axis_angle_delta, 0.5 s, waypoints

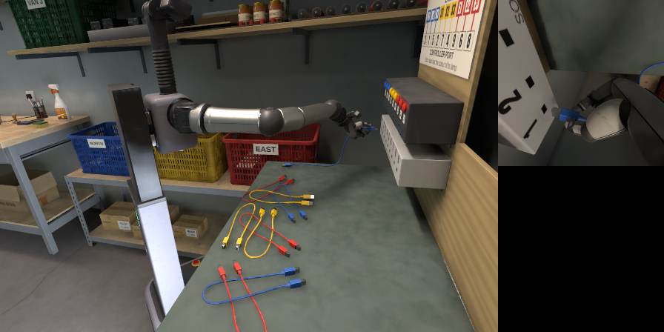R 729 -365 181, 98 -19 -3, 0 12 -99, 3, tips 13 27 104, 14 48 105, 6 38 53, -8 36 47. Base. Camera -208 -1116 521, 42 82 -39, 87 -48 -7

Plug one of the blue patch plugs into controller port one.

position: 0.3 -0.3 0.1; rotation: 0.66 0.62 -0.42 2.5; gripper: 0.0; thumb: 0.1 1.2 -0.4; index: 0.2 -1.2 -0.5; middle: 0.0 0.0 0.0; ring: 0.0 0.0 0.0
base: 0.0 0.0 0.0
